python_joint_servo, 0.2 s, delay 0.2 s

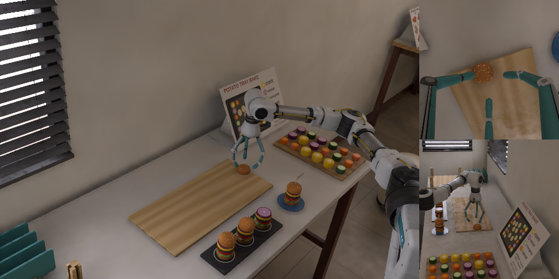R joints 92 69 -79 92 89 -97 -82, 586 -507 72, 0 1 -100, -25 97 1, 67, tips 0 -40 199, 35 20 200, -35 20 199. Torso joints 268. Base. Camera 425 960 1113, 18 -82 -54, -96 -27 9
arm.servo_j([1.599, 1.203, -1.382, 1.607, 1.547, -1.686, -1.425])
arm.gripper.move(0.067)
arm.move_thumb(0.000, -0.040, 0.199)
arm.move_index(0.035, 0.020, 0.200)
arm.move_middle(-0.035, 0.020, 0.199)
torso.move(0.268)
base.move(0.000, 0.000, 0.000)

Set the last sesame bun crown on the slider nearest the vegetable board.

arm.servo_j([1.620, 1.205, -1.430, 1.558, 1.540, -1.654, -1.474])
arm.gripper.move(0.068)
torso.move(0.267)
